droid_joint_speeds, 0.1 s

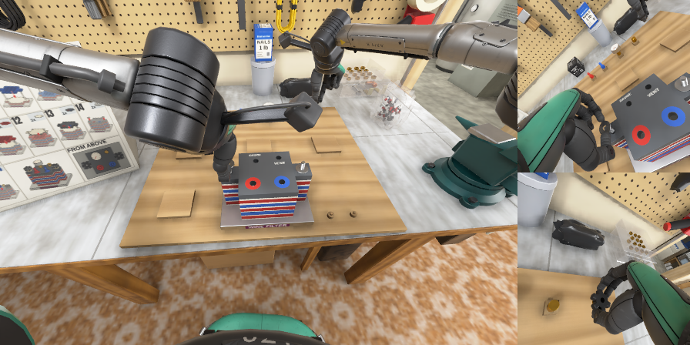R joints 109 18 -114 58 -105 65 -110, 699 -141 90, 2 -1 -100, 92 -39 3, 28, tips 15 27 124, 24 70 125, 6 69 125, -10 43 56, -22 42 51. L joints 126 42 -103 141 73 -89 104, 359 76 136, 5 4 -100, -99 -12 -6, 10, tips 16 -29 107, 18 -62 108, 7 -45 64, -10 -42 57, -22 -41 52. Torso joints 291. Base. Head 3 44. Camera 115 4 393, 66 4 -75, 5 -100 0

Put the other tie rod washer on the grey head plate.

[0.00, 0.00, 0.00, 0.00, 0.00, 0.00, 0.00, 0.87, 0.000, 0.000, 0.000, 0.000, 0.000, 0.000, 0.000, 0.000, 0.000, 0.000, 0.000, 0.000, 0.000, 0.000, 0.000, -0.04, -0.01, -0.04, 0.02, -0.07, 0.01, 0.04, 1.00, 0.000, 0.000, 0.000, 0.000, 0.000, 0.000, 0.000, 0.000, 0.000, 0.000, 0.000, 0.000, 0.000, 0.000, 0.000, 0.000, 0.000, 0.000, 0.00, 0.00, 0.00]
